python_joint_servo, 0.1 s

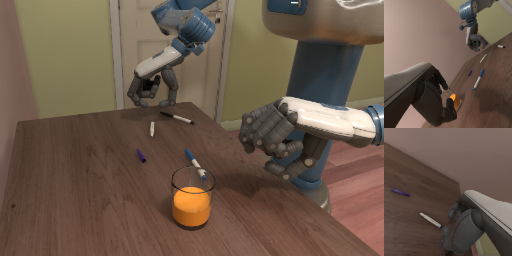R joints 57 19 -81 103 22 -101 99, 680 20 57, 0 0 -100, 92 -40 0, 16, tips 25 41 154, 24 93 157, 9 62 105, -14 57 93, -30 55 85. L joints -16 62 2 104 -53 30 95, 649 454 110, 52 -28 -81, -52 64 -56, 15, tips 24 -41 155, 24 -93 156, 9 -62 105, -14 -57 94, -30 -56 84. Torso joints 380. Camera 983 772 394, -46 -77 -44, -87 49 6
right.servo_j([0.992, 0.334, -1.420, 1.801, 0.388, -1.769, 1.726])
right.gripper.move(0.016)
right.move_thumb(0.025, 0.041, 0.154)
right.move_index(0.024, 0.093, 0.157)
right.move_middle(0.009, 0.062, 0.105)
right.move_ring(-0.014, 0.057, 0.093)
right.move_little(-0.030, 0.055, 0.085)
left.servo_j([-0.282, 1.085, 0.041, 1.811, -0.921, 0.521, 1.661])
left.gripper.move(0.015)
left.move_thumb(0.024, -0.041, 0.155)
left.move_index(0.024, -0.093, 0.156)
left.move_middle(0.009, -0.062, 0.105)
left.move_ring(-0.014, -0.057, 0.094)
left.move_little(-0.030, -0.056, 0.084)
torso.move(0.380)

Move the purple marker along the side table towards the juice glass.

right.servo_j([0.988, 0.321, -1.424, 1.780, 0.381, -1.760, 1.725])
right.gripper.move(0.015)
right.move_index(0.024, 0.093, 0.156)
right.move_middle(0.009, 0.062, 0.106)
right.move_ring(-0.014, 0.057, 0.094)
right.move_little(-0.030, 0.055, 0.084)
left.move_thumb(0.024, -0.040, 0.155)
left.move_middle(0.008, -0.062, 0.105)
left.move_little(-0.030, -0.056, 0.085)
